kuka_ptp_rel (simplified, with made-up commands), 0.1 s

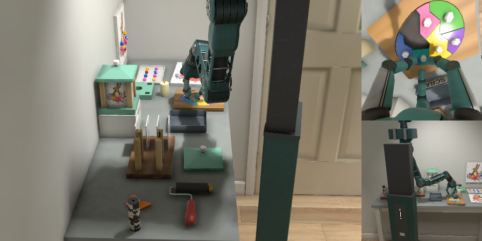R joints 68 13 97 14 -71 160, 272 -396 54, 2 -2 -100, -68 73 -3, 25, tips 0 -21 152, 18 10 153, -19 11 152. Torso joints 767. Base. Camera -138 1463 974, 21 -85 -48, -97 -23 -1

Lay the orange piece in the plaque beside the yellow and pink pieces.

PTP_REL {A1 -0.43, A2 -3.59, A3 4.92, A4 4.25, A5 0.45, A6 -2.25}
GRIP(24.8)
